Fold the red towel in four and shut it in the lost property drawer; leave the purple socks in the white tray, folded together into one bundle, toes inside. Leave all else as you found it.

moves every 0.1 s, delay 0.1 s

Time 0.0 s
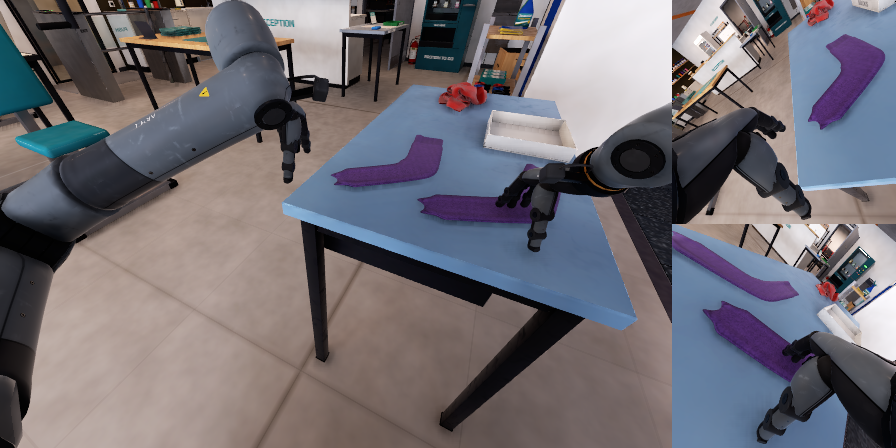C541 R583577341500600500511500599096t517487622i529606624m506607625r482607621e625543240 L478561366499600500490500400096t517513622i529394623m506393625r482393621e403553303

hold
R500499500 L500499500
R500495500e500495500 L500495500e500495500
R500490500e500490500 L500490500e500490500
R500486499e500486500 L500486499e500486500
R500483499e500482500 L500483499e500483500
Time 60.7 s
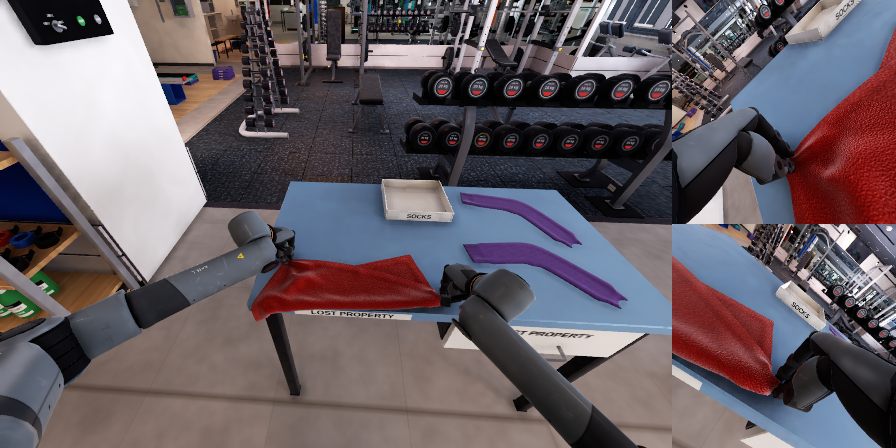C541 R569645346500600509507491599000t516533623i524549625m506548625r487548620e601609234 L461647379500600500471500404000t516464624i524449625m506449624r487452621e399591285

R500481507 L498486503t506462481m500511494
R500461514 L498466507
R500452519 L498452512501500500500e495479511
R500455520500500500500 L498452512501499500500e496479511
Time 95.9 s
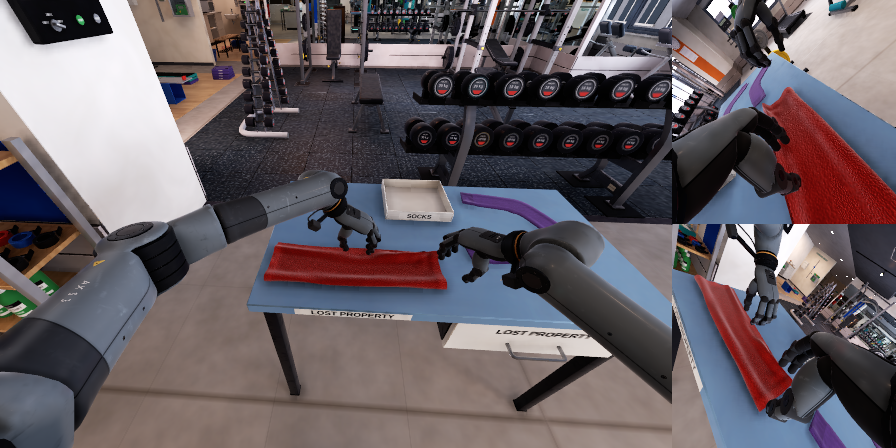C541 R568617347492599515453483586052t517513624i527581625m506581625r484581621e618587238 L511633376500600508400500506046t517484624i526422624m506422625r485422621e430571311

R501500501 L500501501
L500501501
hold
R500500500
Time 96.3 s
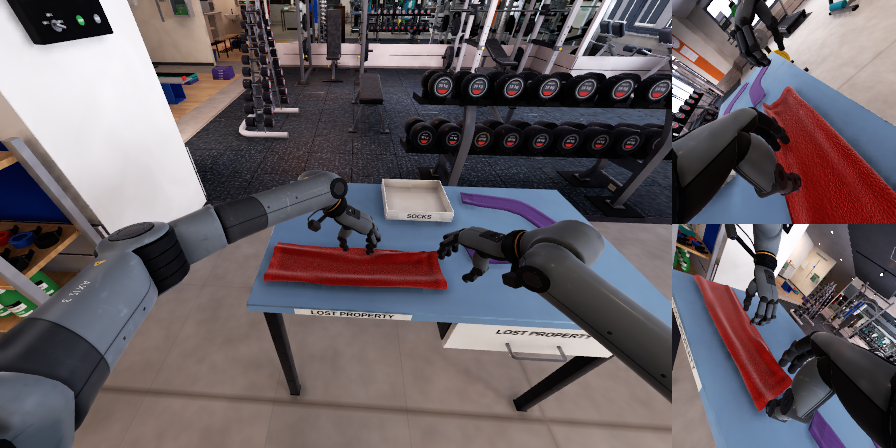C541 R568618348492599515453483586052t517513624i527581625m506581625r484581621e618587238 L511633376500600508400500506046t517484624i526422624m506422625r485422621e431571311

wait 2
L500512500
L499525500
L499529500
L500526501
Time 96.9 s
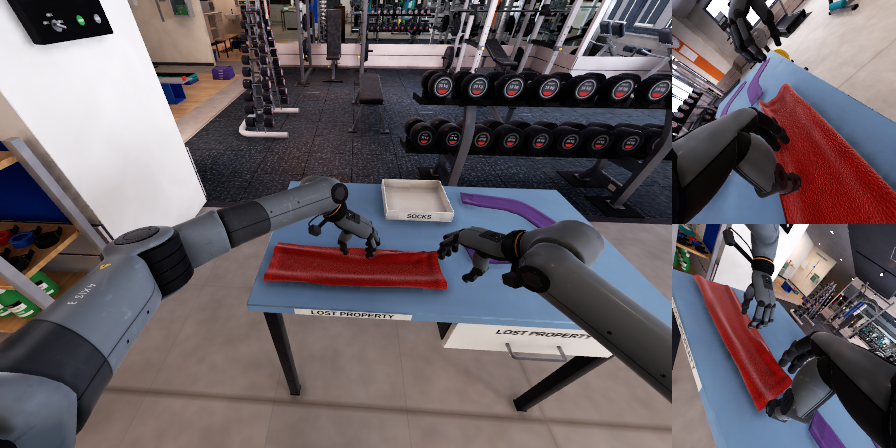C541 R568618348492599515453483586052t517513624i527581625m506581625r484581621e618587238 L511640376500600508400500506046t517484624i526422624m506422625r485422621e433575310

L500519500e506506499
L500512499e503502500
hold
hold
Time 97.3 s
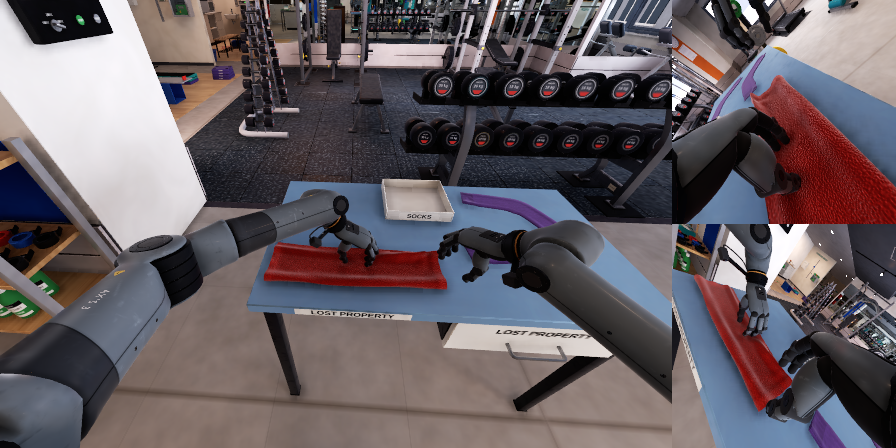C541 R568617348492599515453483586052t517513624i527581625m506581625r484581621e618587239 L511646377500600508400500506046t517485624i526422624m506422624r485422621e435576311

R500501501 L500505500
hold
Lt500497500i500502500m500502500r500503500
Lt500495500i500504500m500505500r500505500
Lr500505500
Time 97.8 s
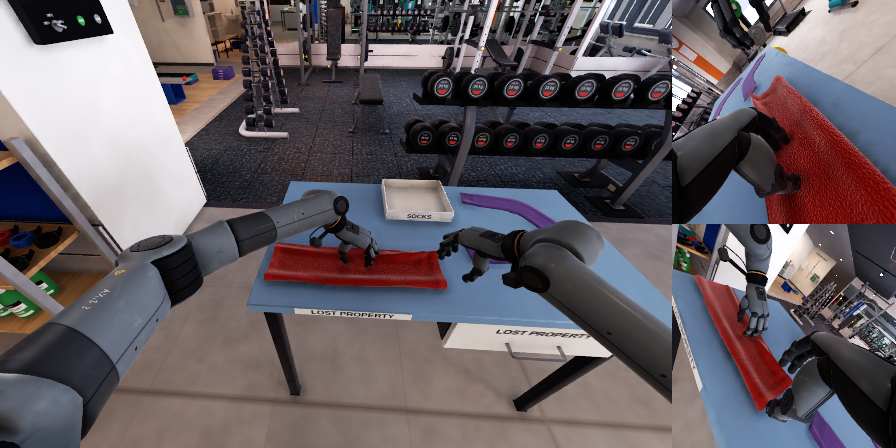C541 R568617348492599515453483586052t517513624i527581625m506581625r484581621e618587239 L511646377500600508400500506045t516484624i526423624m506423624r485423621e435576311

Lt500495500i500504500m500505500r500505500
Lt501495500i500504500m500505500r500506500
Lt501495500i500504500m500505500r501506500
Lt501495500i500504500m500505500r501506500
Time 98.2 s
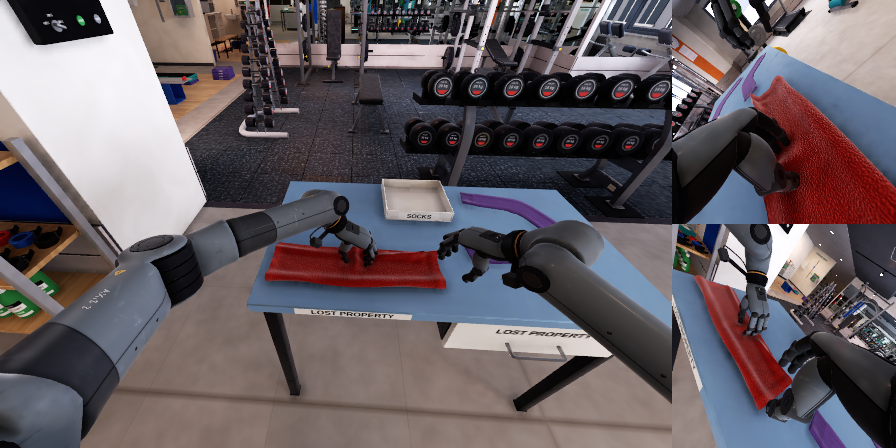C541 R568617348492599515453483586052t517513624i527581625m506581625r484581621e618587239 L511646377500600508400500506037t516481624i526426624m506429624r485430621e435576311

Lt501494500i500504500m500505500r501506500
Lt500494500i500504500m500505500r501506500
Lt500494499i500504500m500505500r501506500
Lt500493499i500504500m500505500r501506500
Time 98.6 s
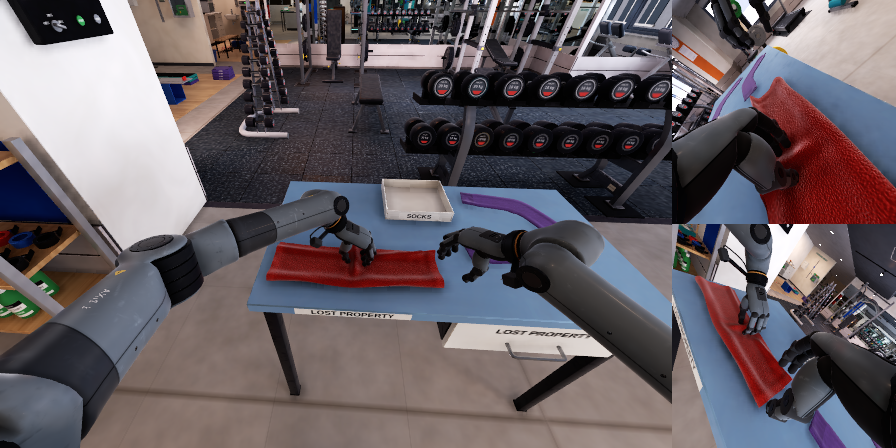C541 R568617348492599515453483586052t517513624i527581625m506581625r484581621e618587239 L511646377500600508400500506029t516477624i526430624m506434625r486438621e435576311

Li500504500m500505500r501506500
Lt501495500i500504500m500505500r501506499
Lt501496500i500504500m500505500r501506499
Lt501495500i500504500m500506500r501506500
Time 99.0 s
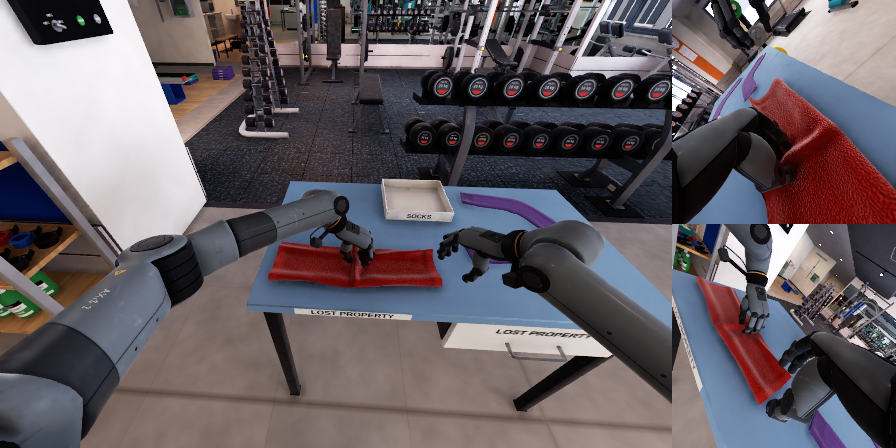C541 R568617348492599515453483586052t517513624i527581625m506581625r484581621e618587239 L511646377500600508400500506019t516473624i525434624m506439625r487445621e435576311

Lt501494500i500504500m500506500
L498505500t501494500i500504500m500506499r500505500
Lt501498500i500505500m500507499
Li500505500m500503499
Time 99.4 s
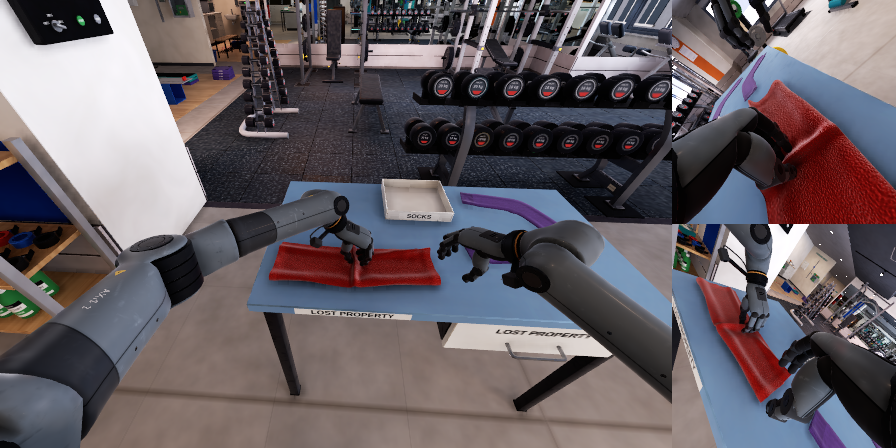C541 R568617348492599515453483586052t517513624i527581625m506581625r484581621e618587239 L511646377501600508400500506014t516471624i525438625m506443626r487450622e435576311

Li499506500
Li499506500
Li499507499
Lt501489498i500506498m500504498r500499499
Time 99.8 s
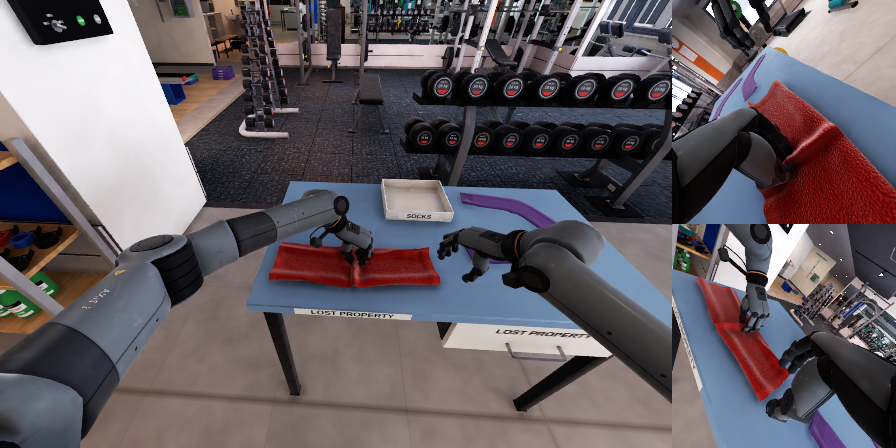C541 R568617348492599515453483586052t517513624i527581625m506581625r484581621e618587239 L511646377501600508400500506013t516472624i524442626m506444626r487452621e435576311

Lt503475493i499513495m500508497r500500499
Lt505463485i498519491m500511494
Lt506461482i498521490m500513494r500501500
hold
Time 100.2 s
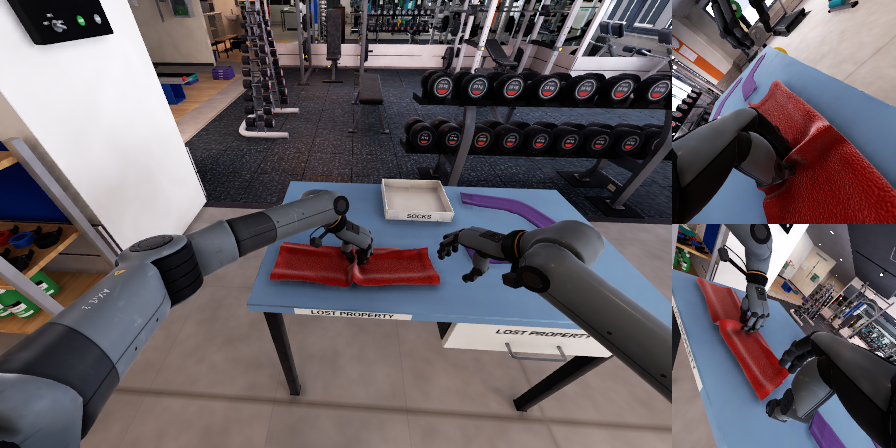C541 R568617348492599515453483586052t517513624i527581625m506581625r484581621e618587239 L511646377500600508400500506005t516466623i524445625m506444626r487450621e435576311

hold
Li498521490m500514493r500503499
Lm500515493
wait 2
R494502502500498500500 L498482498499496500500t506463483
R488503502500496500500 L498459495499492500500
R486502502500495500500 L498446494500491500500i498522490
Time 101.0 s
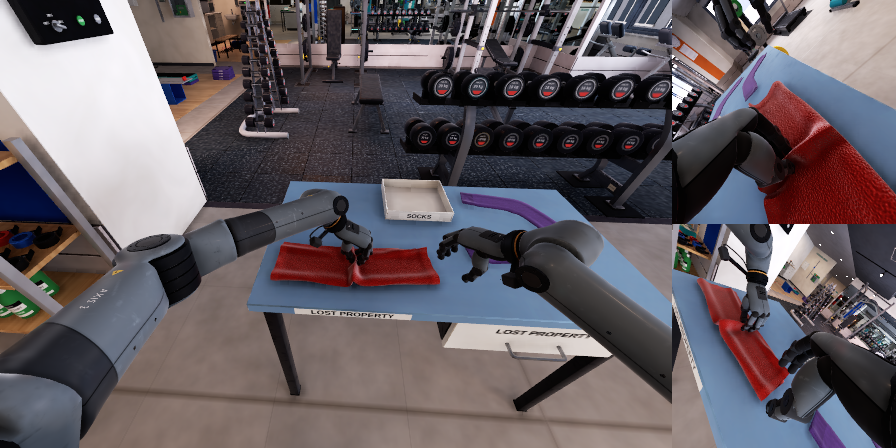C541 R566618348491599515451483585052t517513624i527581625m506581625r484581621e617587239 L511640376500600508400500502004t516466623i524445625m506445626r487451621e429572310

R486501500500495500500 L497445492500491501500e477473501
R486502500501495500500 L490447491500490500500t506463482m500516493e473472498
R486503501500495500500 L481453489499488500500e468474493
R486503502500495500500 L469462487498485500500i498522490
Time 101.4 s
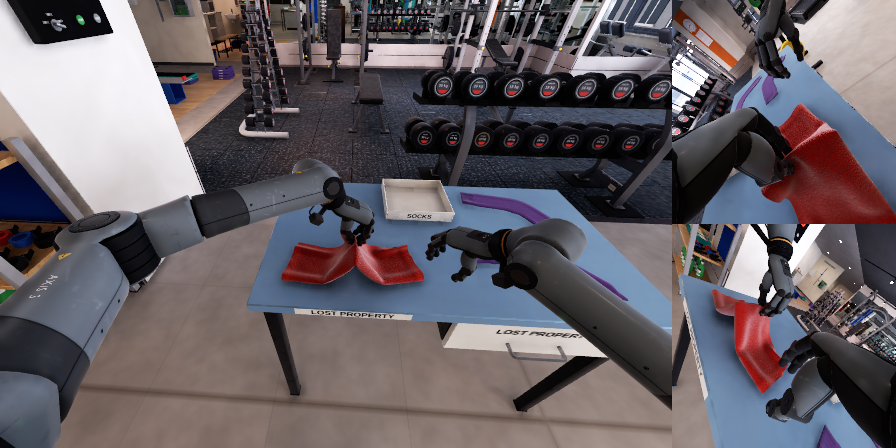C541 R560619349490598514445482581052t517513624i527581625m506581625r484581621e616588243 L508618372499600508401500487004t515466624i524446625m506445626r487451621e416561309

R485502502500495500500 L459467487498484499500t507462482m500516492
R486502501500495500500 L455472486498484499500i498522490
R486502501500495500500 L455473485498483499500t508461481i498522489
R487503501500496500500 L456474485498483500500
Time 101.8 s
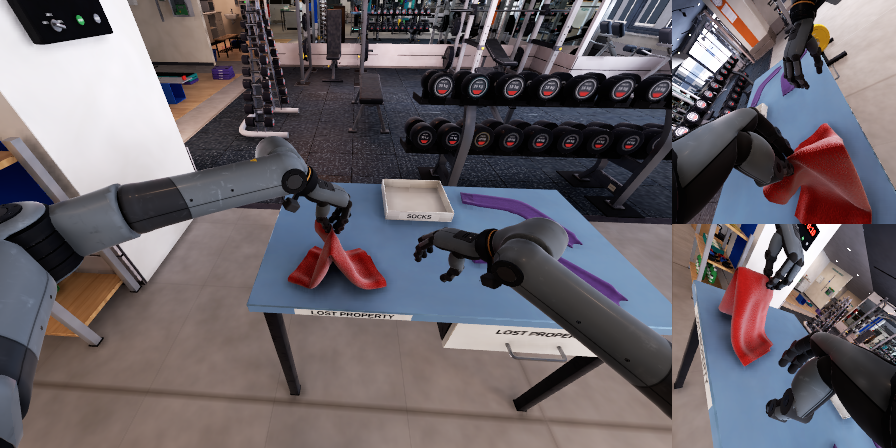C541 R554620349489599513438483577052t517513624i527581625m506581625r484581621e615590247 L491604366499600506407501463004t513467624i524447625m506445627r487451621e398553298

R487502501500496500500 L456474485498484500500e467477467
R486502501500495500500 L455474486498484500500e471475465
R486502501500495500500 L455473486498483499500e474475462
R486503502500495500500 L456473485498483499500e478475460
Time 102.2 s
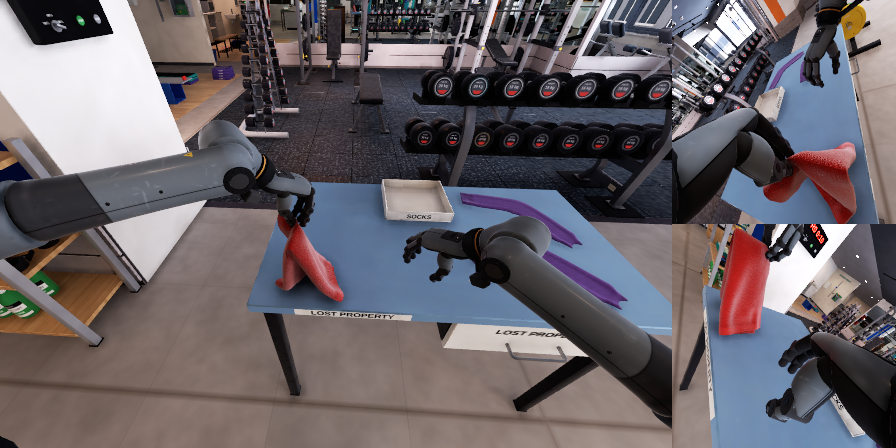C541 R548621350488599512433483572052t517513624i527581625m506581625r484581621e613591250 L471592360499600503419501441004t512467624i524448625m506445627r487451621e384543282

R487502502501495500500 L455473485498483500500
R487502501501495500500 L455473485498484500500
R487502501500496500500 L459475486498485500500t510461482
R492501501 L475484492498490500500
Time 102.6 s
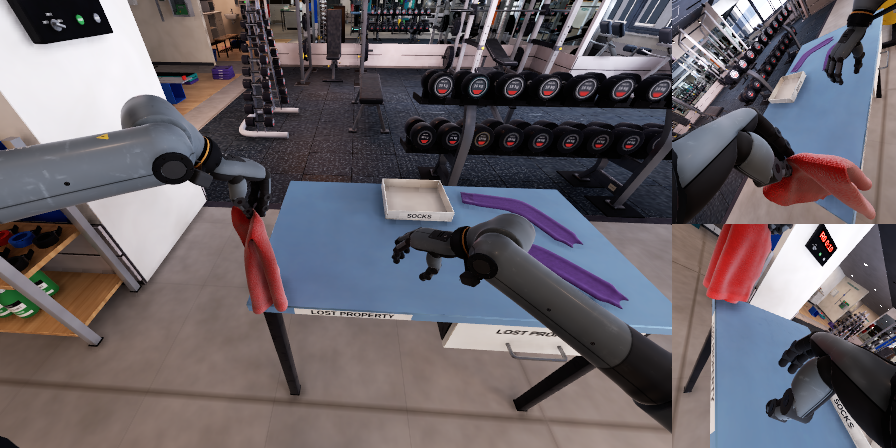C541 R542622351488598512428483567052t517513624i527581625m506581625r484581621e611592254 L452580353500600501436501423004t511466623i524448625m506445627r487451621e378532264

R498501500500499500500 L492495498m500517491
L500500501
hold
hold
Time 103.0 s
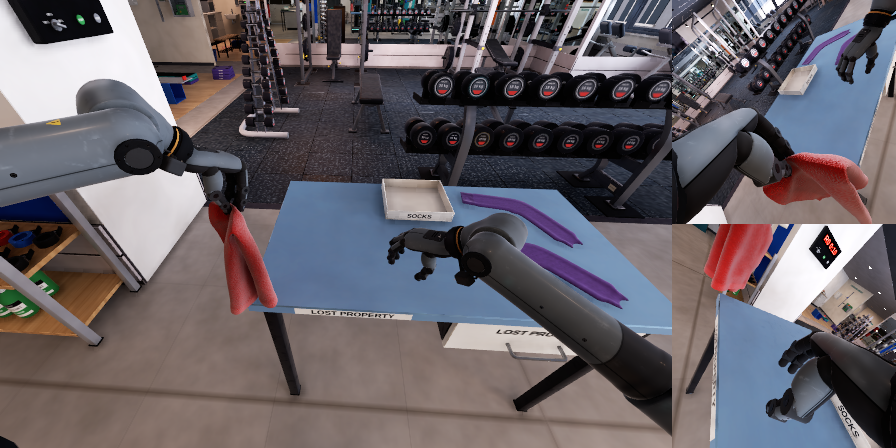C541 R541622351488599512427483566052t517513624i527581625m506581625r484581621e610592254 L448578351500600500441500419003t510467624i524449624m506445627r487451621e377531262

hold
hold
hold
R500500500
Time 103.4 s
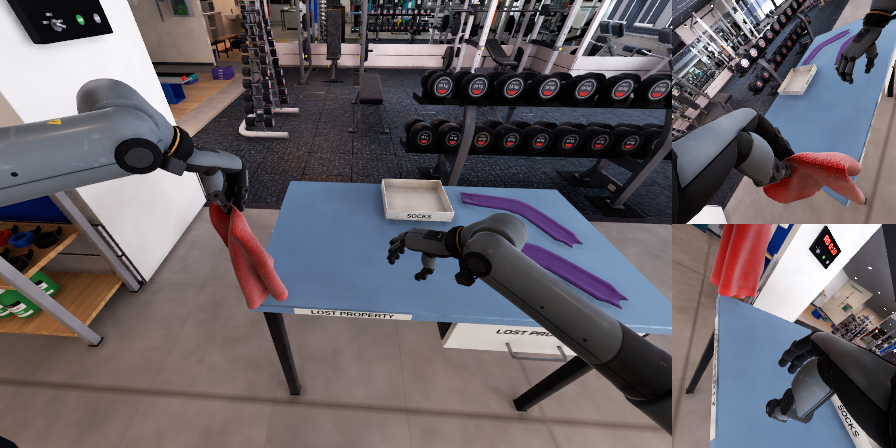C541 R541622351488599512427483566052t517513624i527581625m506581625r484581621e611592254 L448578352500600500441500419003t510467624i524449624m506445627r487451621e378531262

hold
hold
hold
hold
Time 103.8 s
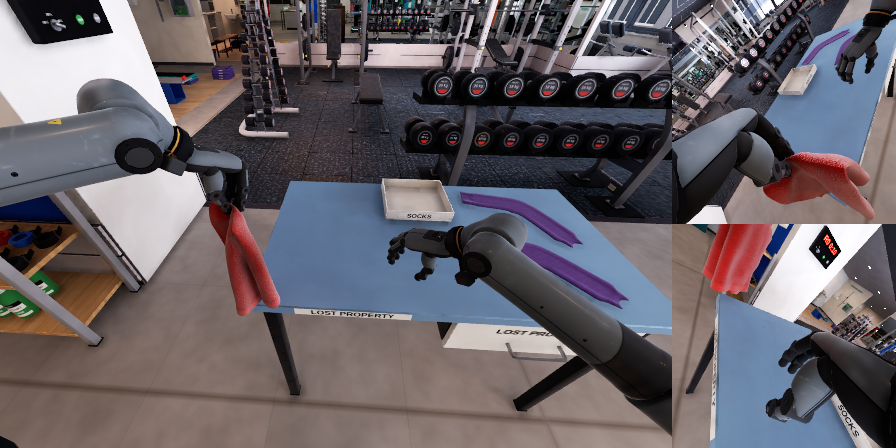C541 R541622351488599512427483566052t517513624i527581625m506581625r484581621e611592254 L448578352500600500441500419003t510467624i524449624m506445627r487451621e378531262

hold
hold
hold
hold
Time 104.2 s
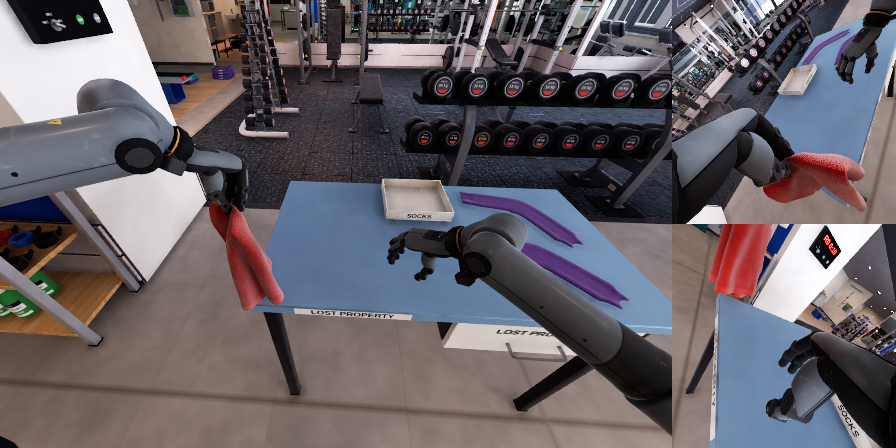C541 R541622351488599512427483566052t517513624i527581625m506581625r484581621e611592254 L448578352500600500441500419003t510467624i524449624m506445627r487451621e378531262

hold
hold
hold
hold
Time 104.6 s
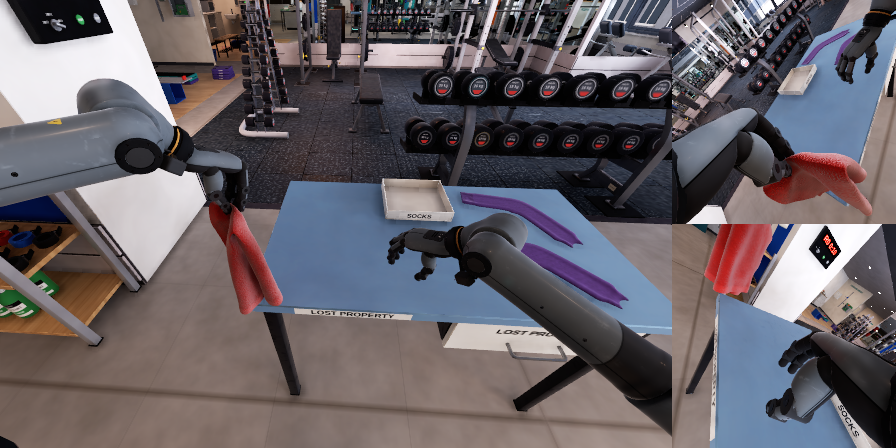C541 R541622351488599512427483566052t517513624i527581625m506581625r484581621e611592254 L448578352500600500441500419003t510467624i524449624m506445627r487451621e378531262

hold
hold
hold
hold
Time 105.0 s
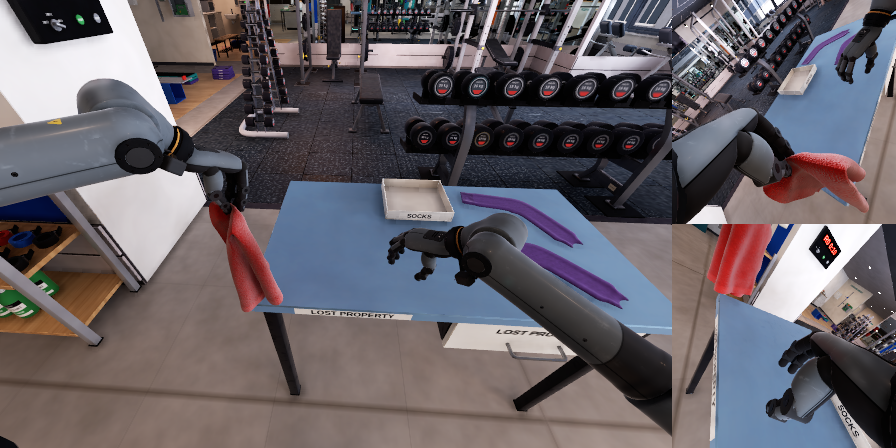C541 R541622351488599512427483566052t517513624i527581625m506581625r484581621e611592254 L448578352500600500441500419003t510467624i524449624m506445627r487451621e378531262

hold
hold
hold
hold
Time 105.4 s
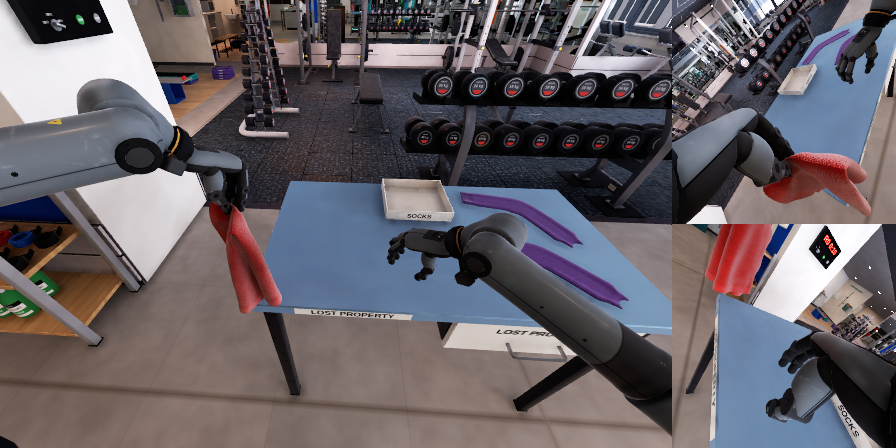C541 R541622351488599512427483566052t517513624i527581625m506581625r484581621e611592254 L448578352500600500441500419003t510467624i524449624m506445627r487451621e378531262

hold
hold
hold
hold
